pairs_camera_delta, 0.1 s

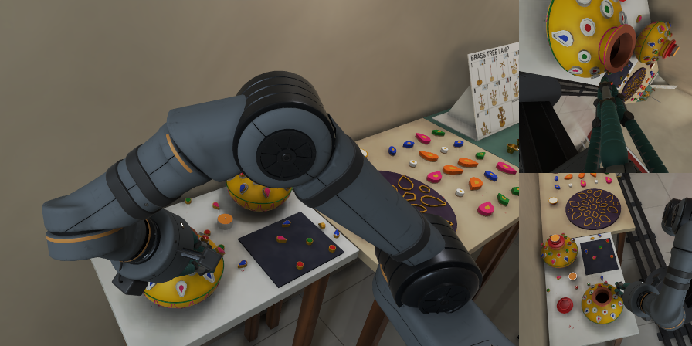R -94 154 686, 32 34 89, -43 -78 45, 14. Base. Camera 1426, 7 -80 -59

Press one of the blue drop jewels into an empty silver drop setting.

position x=-45 y=+15 z=-17 rotation rx=+4.0 ry=+0.1 rz=-4.7 grip=-14 | base forward=+0 left=+0 turn_left=+0.0
